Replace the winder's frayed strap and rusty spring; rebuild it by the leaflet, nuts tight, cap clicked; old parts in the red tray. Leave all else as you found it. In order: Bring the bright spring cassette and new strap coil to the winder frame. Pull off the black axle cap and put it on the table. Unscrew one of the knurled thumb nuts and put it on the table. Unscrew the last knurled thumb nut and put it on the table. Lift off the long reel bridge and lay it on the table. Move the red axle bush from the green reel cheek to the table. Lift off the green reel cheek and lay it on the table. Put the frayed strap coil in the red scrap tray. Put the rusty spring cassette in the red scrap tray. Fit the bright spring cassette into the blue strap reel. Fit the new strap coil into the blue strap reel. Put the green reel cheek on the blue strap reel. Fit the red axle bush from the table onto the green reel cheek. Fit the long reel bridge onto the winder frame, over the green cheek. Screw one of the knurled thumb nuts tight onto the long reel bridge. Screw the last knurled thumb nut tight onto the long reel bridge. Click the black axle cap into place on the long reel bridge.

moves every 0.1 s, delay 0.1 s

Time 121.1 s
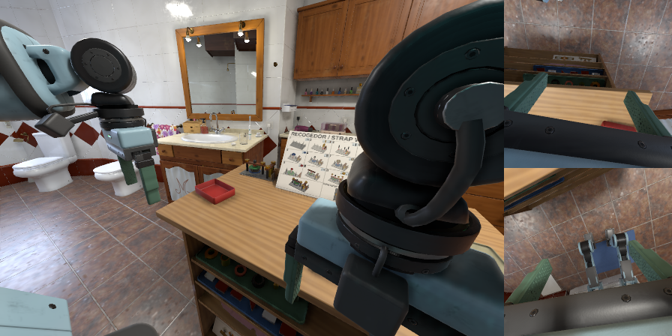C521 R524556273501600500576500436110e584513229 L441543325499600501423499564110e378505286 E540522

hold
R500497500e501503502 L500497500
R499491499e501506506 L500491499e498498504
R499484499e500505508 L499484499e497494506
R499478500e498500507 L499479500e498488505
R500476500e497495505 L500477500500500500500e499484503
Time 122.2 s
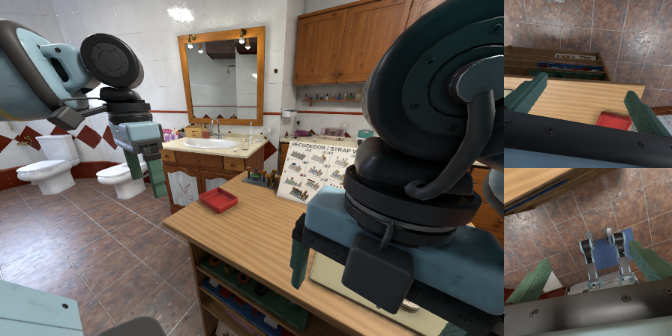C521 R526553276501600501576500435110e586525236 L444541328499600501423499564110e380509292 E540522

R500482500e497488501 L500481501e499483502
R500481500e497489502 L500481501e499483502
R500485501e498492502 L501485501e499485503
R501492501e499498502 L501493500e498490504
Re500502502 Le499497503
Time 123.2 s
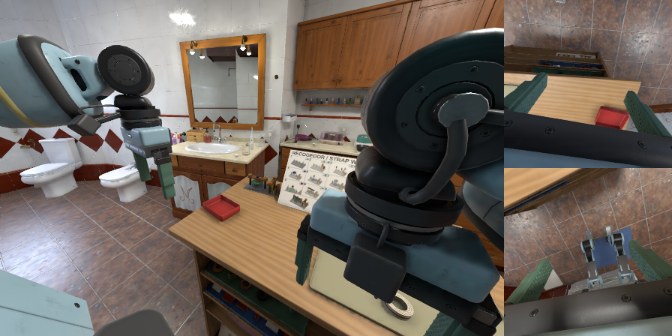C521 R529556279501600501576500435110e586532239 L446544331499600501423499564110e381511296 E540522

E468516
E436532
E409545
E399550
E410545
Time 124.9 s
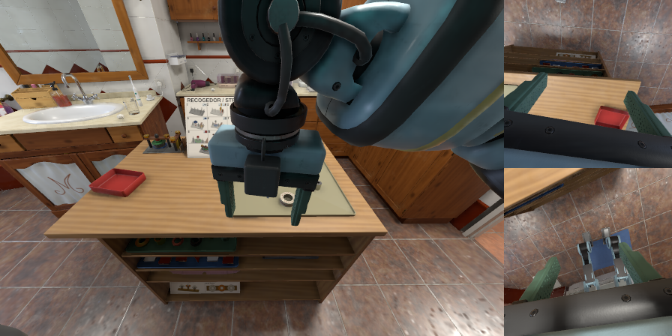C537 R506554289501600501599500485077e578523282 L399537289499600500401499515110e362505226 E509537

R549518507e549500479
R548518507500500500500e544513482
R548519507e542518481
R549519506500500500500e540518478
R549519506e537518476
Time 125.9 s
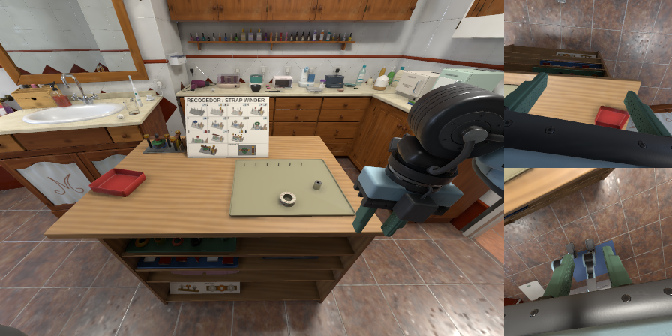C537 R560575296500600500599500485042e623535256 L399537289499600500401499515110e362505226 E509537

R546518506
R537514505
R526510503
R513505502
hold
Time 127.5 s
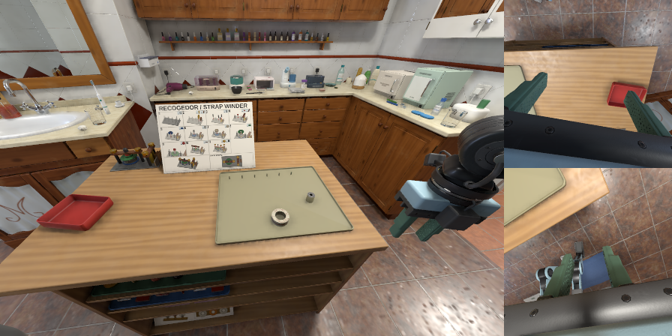C537 R583584299500600500599500485042e633541242 L399537289499600500401499515110e362505226 E509537

B536515475
B524510483
B510504493
L501498496
hold
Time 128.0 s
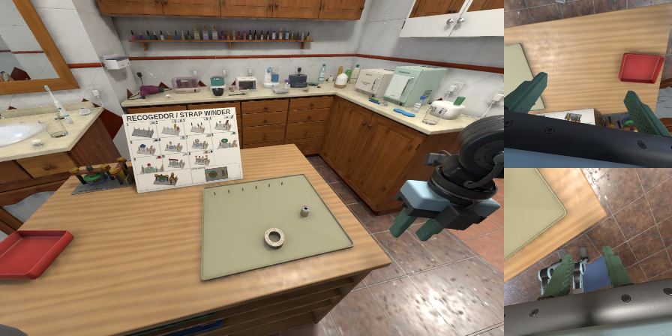C537 R583584299500600500599500485042e633541241 L399537289499600500401499515110e362505225 E509537

hold
hold
hold
hold
hold
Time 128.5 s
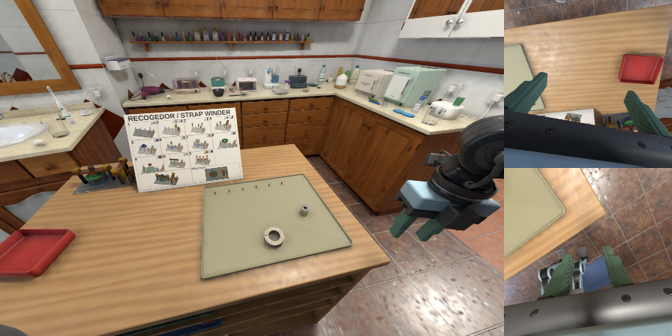C537 R583584299500600500599500485042e633541242 L399537289499600500401499515110e362505226 E509537

hold
L499502501
L497505501500500499500
L495509500500500497500
L494513500499500496500
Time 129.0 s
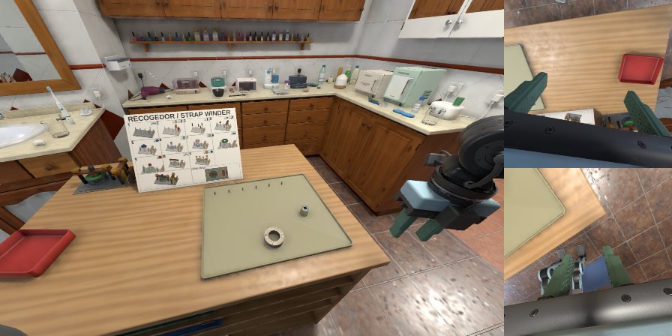C537 R583584299500600500599500485042e633541243 L399538289500600500401500515110e361506226 E509537

L494517502499500496500
L495521503499500496500e489526505
L497525504498501495500e488532508
L499529505498503494500e489535511
L504531507498505494500e491537515
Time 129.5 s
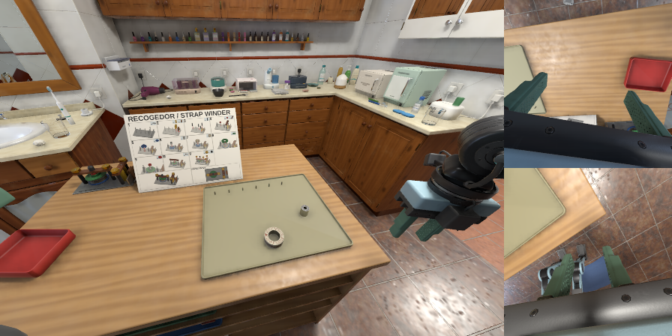C537 R583584299500600500599500485042e633541243 L396548291508600498402509515110e355519229 E509537

L510532509498506494500e494538520
L515533510498507495500e496541523
L521532511499509496500e500539528
L528530512499511496500e504538532
L533528513499512497500e508533536
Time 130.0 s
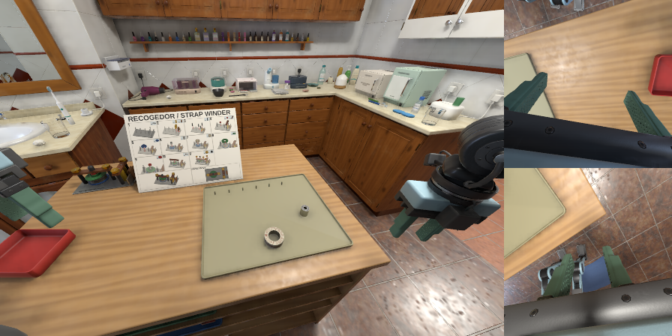C537 R583584299500600500599500485042e633541243 L402566296518598493406520527110e353541240 E509537

L537525513500513498500e514529539
L542521512501515500500e518526542
L543518510502516501500e521520541
L543513508503516502500e523514539
L542510506504515503500e525510538
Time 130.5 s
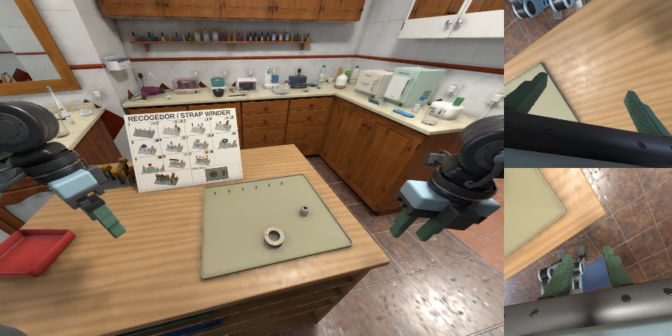C537 R583584299500600500599500485042e633541243 L423579303518598488417521551110e361557262 E509537

L540507505505515503500e526505535
L537505503505515504500e526501532
L533503502505513504500e525498528
L529502501505511504500e522496524
L525501500505510504500e521495521
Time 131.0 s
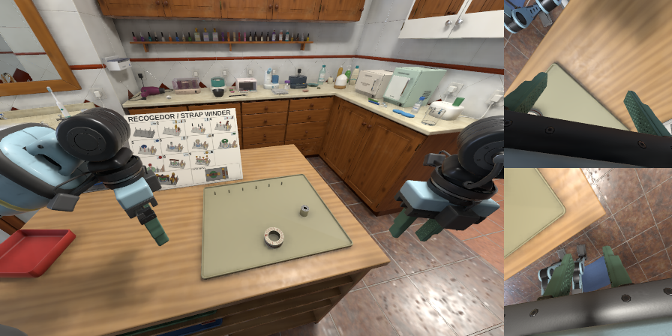C537 R583584299500600500599500485042e633541243 L444584306508599493433510574110e375559281 E509537

L520501500504509504500e519495517
L515500500504507503500e514495512
L510500499503504502500e510496508
L506500499501502501500
hold
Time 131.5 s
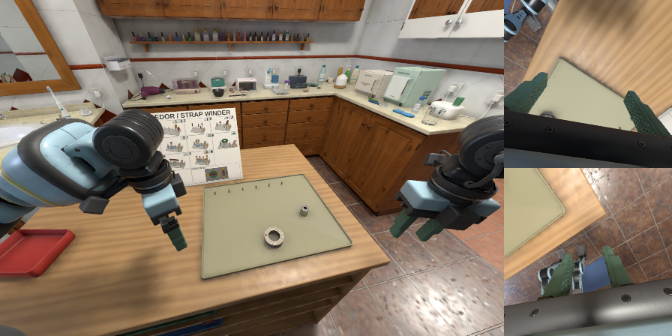C537 R583584299500600500599500485042e633541243 L454584306500600500444500583110e384556289 E509537

hold
hold
R494503507500505500500 L487500505e487491491
R486507515500512500500 L473500510e474481481
R477511523500518500500 L460500515e469482474
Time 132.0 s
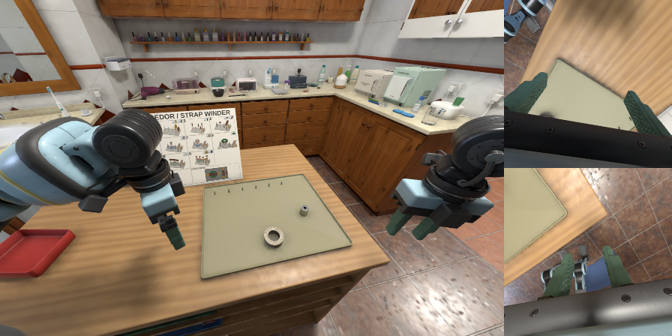C537 R581585301500600500598500479042e632541244 L451584307500600500445500583110e383555288 E509537

R472513530500523500500 L453501518e470491471
R469514533500526500500 L458500516501500500500
R468515534500526500500 L470500511
R469515533500526500500 L485500505
R469515533500526500500 L495500502
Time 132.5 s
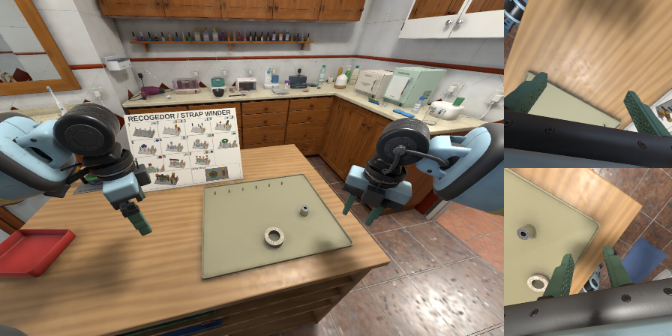C537 R565592318500600500579500438042e620543262 L431584314500600500445500583110e369550275 E509537

R469515534501526500500
R469515534501526500500 L500500500500500500500
R470514533500526500500
R471514531500524500500
R477511525501519500500
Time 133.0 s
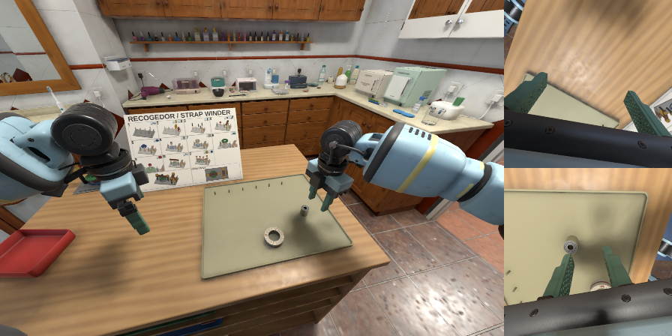C537 R548600337500600499540499408042e599547277 L430584314500600500445500584110e368550274 E509537

R484508517501513499500
R493503509501507500500
R498501503
hold
hold
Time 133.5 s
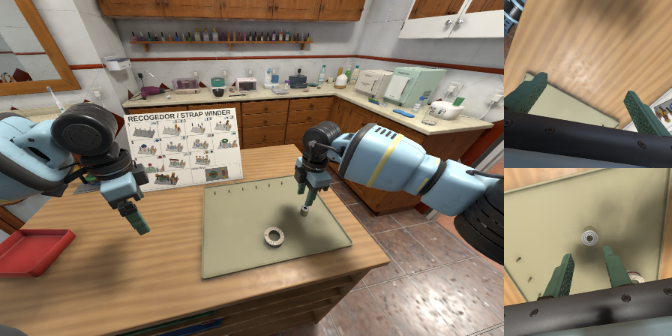C537 R542603343500600500523500403042e589549282 L430584314500600500445500584110e368550274 E509537

R503507499
R505514499
R507521498
R506523498
R504519499
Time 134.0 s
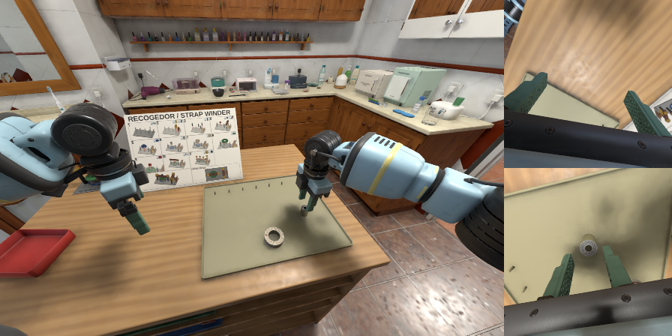C537 R545610342500600500524500403042e590551281 L430584314500600500445500584110e368550274 E509537

R501513500
R500507500
hold
hold
R500500500500500500478
hold
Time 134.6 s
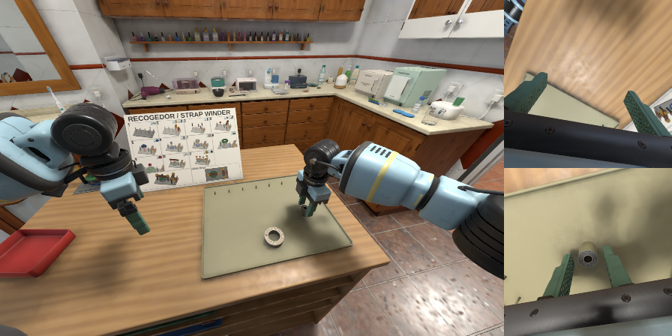C537 R545615342500600500524500403042e591555281 L430584314500600500445500584110e368550274 E509537

hold
hold
hold
hold
R501489500500500500490 L513503501500505500463
R502479498 L527507501500511500500
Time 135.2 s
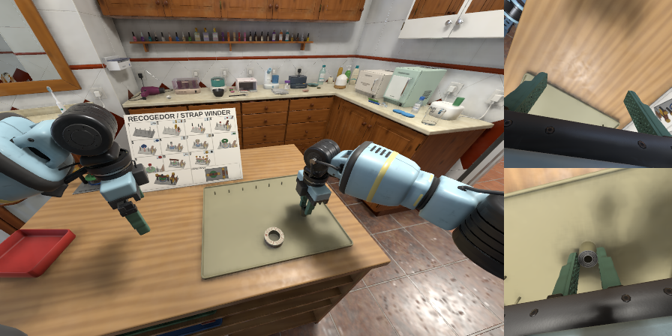C537 R545615342500600500524500403026e591555281 L431584314500600500446500584110e368550274 E509537

R508476491 L540511502500516500500
R515480483e522486491 L549514502500519500500
R524483473 L554515502500521500500
R530485465 L554514502500522500500e541506530
R533486462 L553514503500521499500e541505526
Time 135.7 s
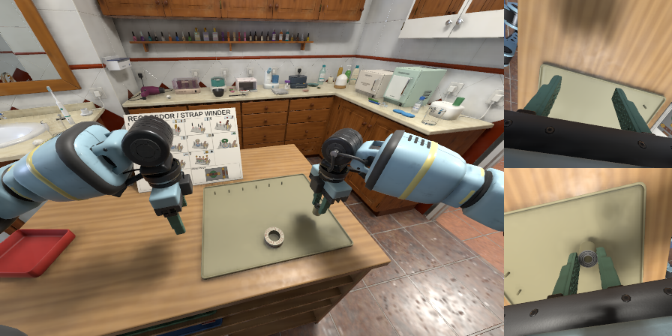C537 R555603330500600501524501403026e606547273 L459592316500600500482500598073e388555292 E509537

R533486462 L553514503501521499500
R533487461 L553515502501521500500
R533486462 L553514502500521500500
R534486462 L553515502500521499500
R534486461 L553515502501521499500
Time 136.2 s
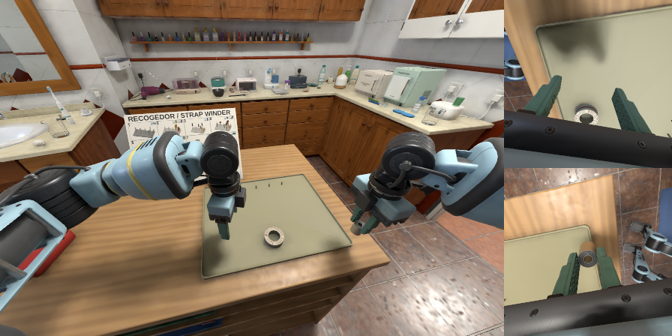C537 R571596311500600501524501403026e623545258 L485599318500600499518501598073e409558302 E509537

R533486461 L553515503501521500500
R532487463 L551514503500521500500e549500505
R526489471 L542511502500517499500
R518492480 L529507502501512499500
R508496490 L514504501
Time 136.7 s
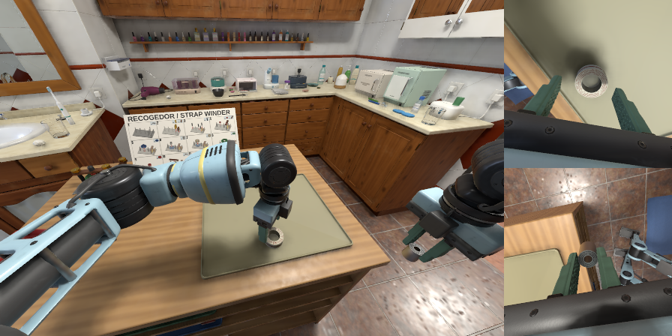C537 R588589292500600501524501403026e637544234 L513606319500600499554501584073e438560305 E509537

R502499497 L504502501
hold
L499500500500500500500
L499500500500499500500
L500503500500491500500
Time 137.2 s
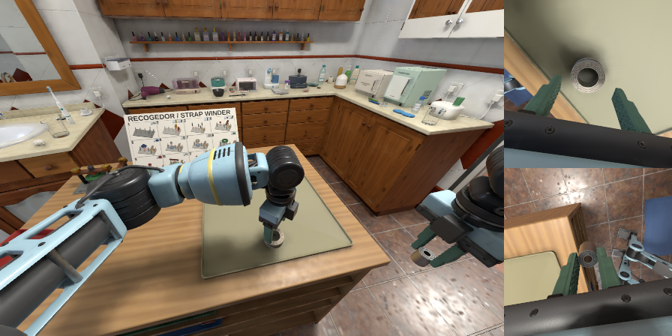C537 R589588291500600500524500403026e637544232 L514607319500600500554500584073e439560305 E509537

L500507500500482500500
L500510500500475500500
L500511500500470500500
L500512499500467500500
L500513499499467500500e499508498
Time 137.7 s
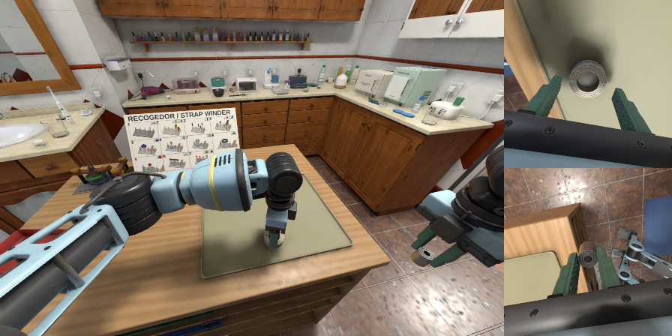C537 R589589291500600500524500403026e637544233 L514611319500600500514500599073e439564305 E509537

L500513500500469500500
L500514500500472500500
L500517499500483500500
L500517500500494500478
L500511500
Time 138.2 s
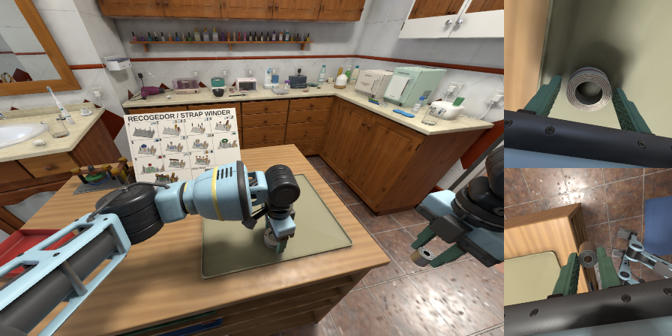C537 R589589291500600500524500403026e637544233 L514620319500600501468499595065e439570303 E509537

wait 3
L500506499499500500492
hold
hold
L500500500500500500500
hold
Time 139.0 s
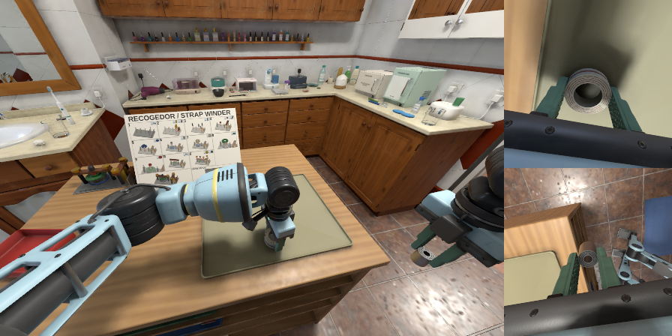C537 R589589291500600500524500403026e637544233 L514620320500600501468499595056e439570303 E509537

hold
hold
L500500500500500500517
hold
hold
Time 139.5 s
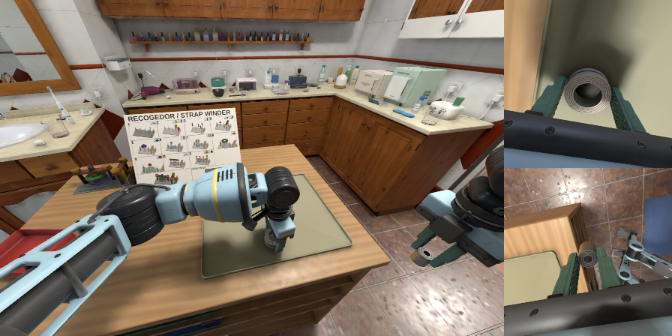C537 R589589291500600500524500403026e637544233 L514620319500600501468499595070e439570303 E509537

hold
hold
L500495500
L500488499499501500500
L500485499500511500500
L500487500500525500500
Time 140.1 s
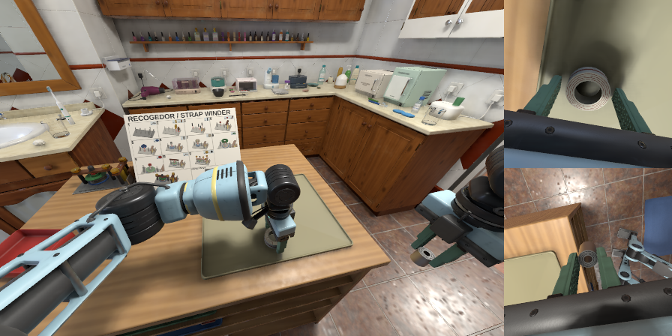C537 R589589291500600500524500403026e637544233 L514618319500600500468500595073e439569303 E509537

L500489500500532500500
L500489500500534500500
L500489500500534500500
L500489500500533500500
L500491500500528500500e499490502
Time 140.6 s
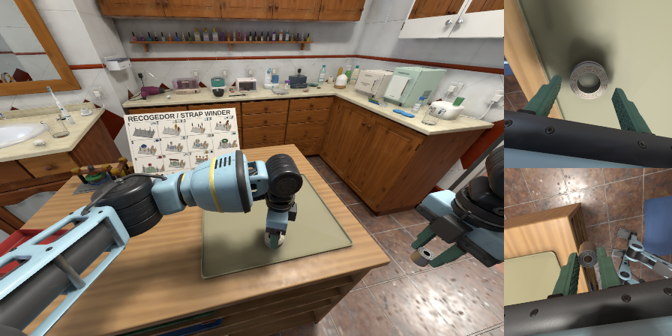C537 R589589291500600500524500403026e637544233 L514611319500600500525500597073e439564305 E509537

L500493500500520500500e500490502
L500496500500511500500
L500499500500504500500
hold
hold
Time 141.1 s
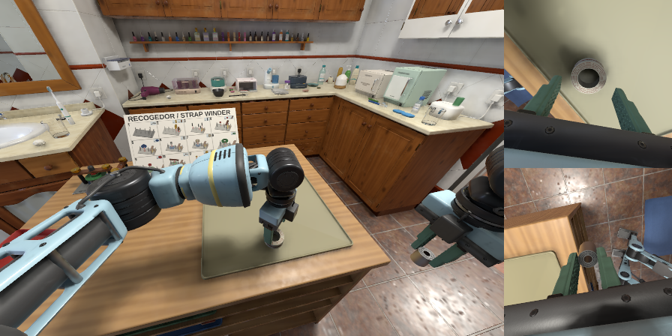C537 R589589291500600500524500403026e637544233 L514608319500600500555500584073e439561305 E509537

L500504500500506500500
L500508499500513499500
L501511499500520499500
L501513499500524500500
L501516499500522500500
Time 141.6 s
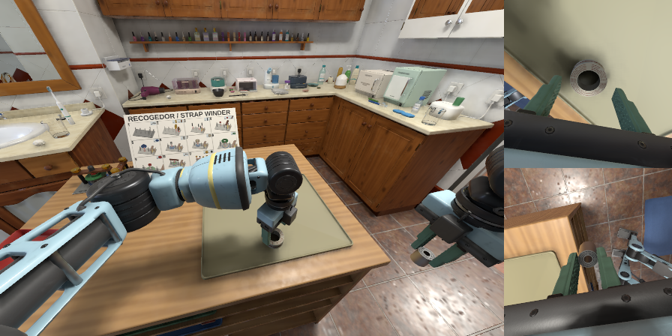C537 R589589291500600500524500403026e637544233 L514611319501600500569500572073e439562305 E509537

L501518499501517500500
L501516500501510500500
L500513499500503500478
L500508500
hold
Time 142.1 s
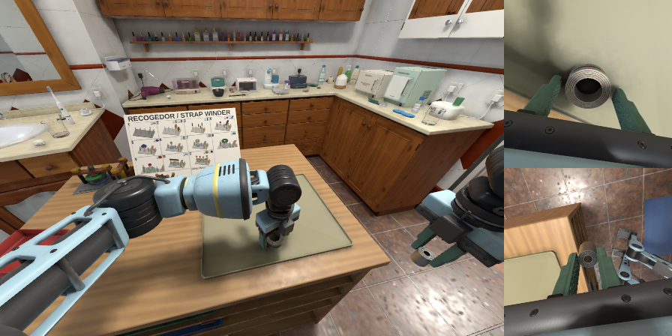C537 R589589291500600500524500403026e637544233 L514619318500600500586500551068e439566304 E509537

L500500500
hold
L500500500500500500492
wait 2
L499490500
L497480500
L489477500
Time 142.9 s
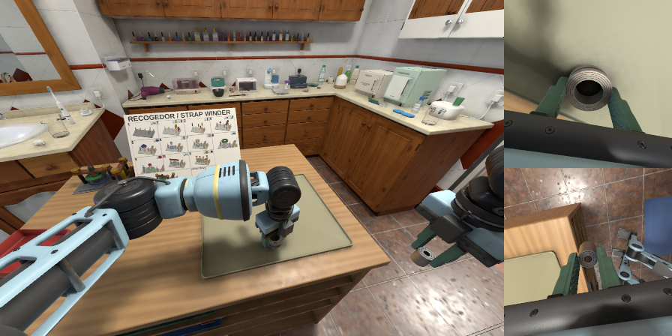C537 R589589291500600500524500403026e637544232 L514618318500600500586500552056e439565304 E509537

L479479499
L467482499e467490501
L457484498e459490499
L453484498e455492496
L453484498e455492493
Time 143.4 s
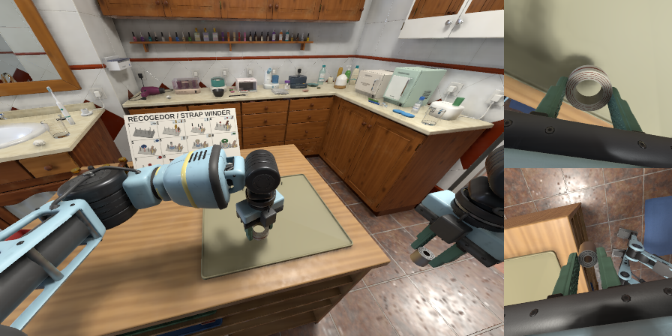C537 R589589291500600500524500403026e637544233 L497607318500600500586499552056e420559304 E509537

L453484498
L452484498
L452485498
L453485498
L453485498
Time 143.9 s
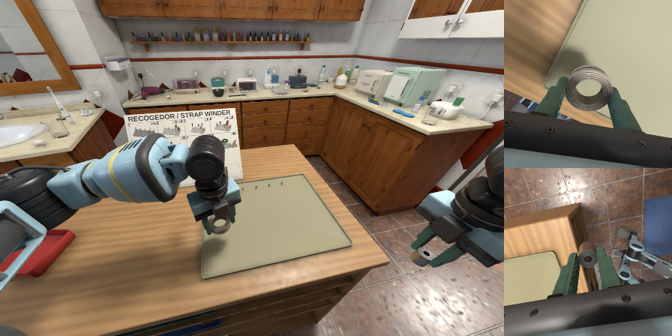C537 R589589291500600500524500403026e637544233 L471598316501600500586499552056e396555297 E509537

L452484499
L452484499e463488475
L453484498
L453485498
L455485498
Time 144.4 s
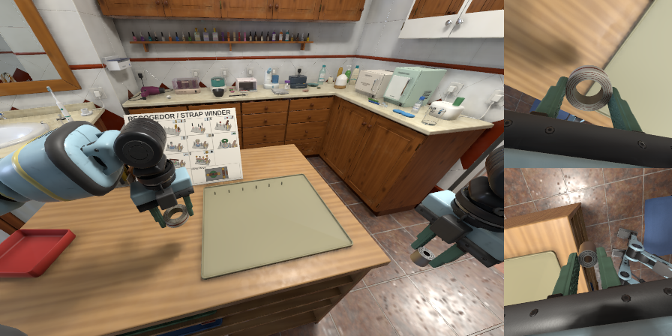C537 R589589291500600500524500403026e637544233 L445589315501600500586500552056e375550282 E509537

L464488499
L476492499
L488496500
hold
hold
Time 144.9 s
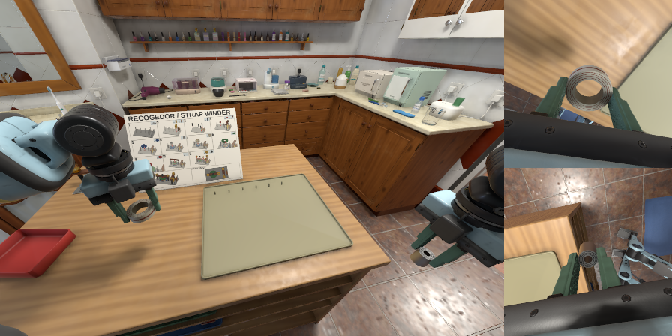C537 R589589291500600500524500403026e637544233 L431584314501600500586500552056e368549274 E509537

hold
hold
B499502499
B497504498
B495505496
B494507495
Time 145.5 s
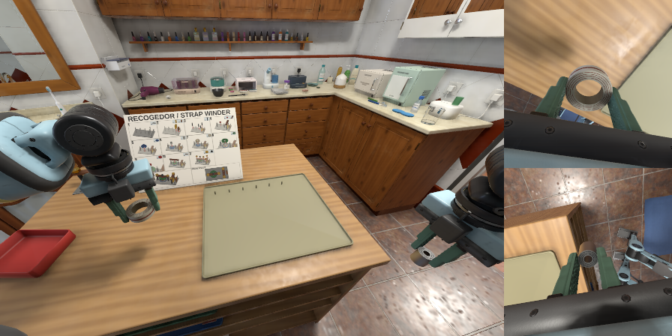C537 R589589291500600500524500403026e637544232 L431584314500600500586500552056e368549274 E509537

B493509494
B492511493
L499500500 B490513492
B489515491
B488516489
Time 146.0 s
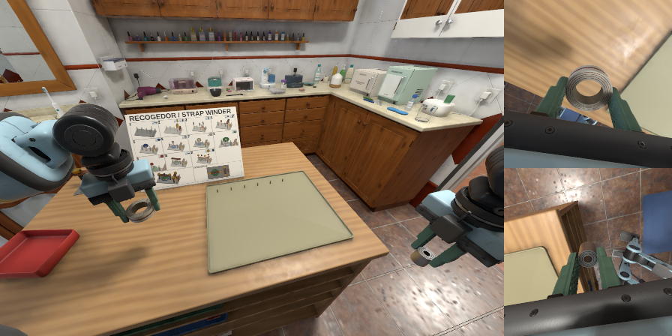C537 R589589291500600500524500403026e638544233 L431584314500600500586500552056e369549274 E509537

B486518488
B485520487
B484521486
B483522485
B481524484
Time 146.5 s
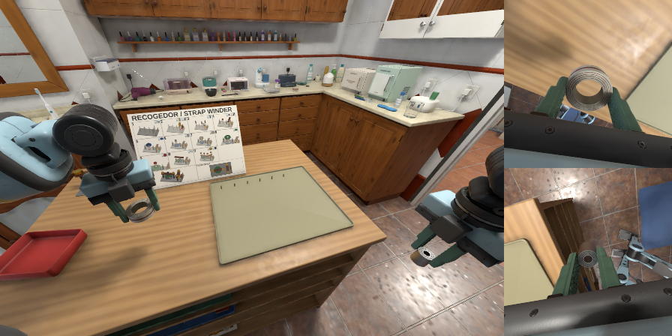C537 R589589291500600500524500403026e639544234 L431584314500600500586500552056e369549274 E509537

B480526483
B479527483
B478529482
B477530481
B477531479
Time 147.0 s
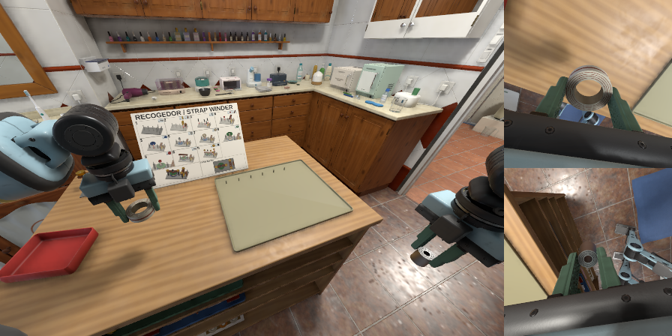C537 R589589291500600500524500403026e637544232 L430584314500600500586500552056e368549274 E509537

B476532479
B475533478
B474535478
B473536477
B472536476
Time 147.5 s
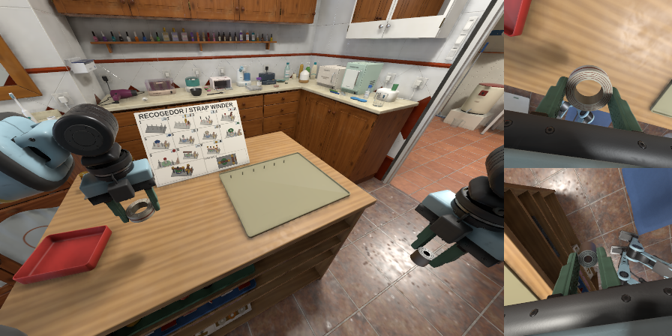C537 R589589291500600500524500403026e639544235 L430584314500600500586500552056e370549274 E509537

B472537476
B472538476
B471539475
B471539474
B470540474
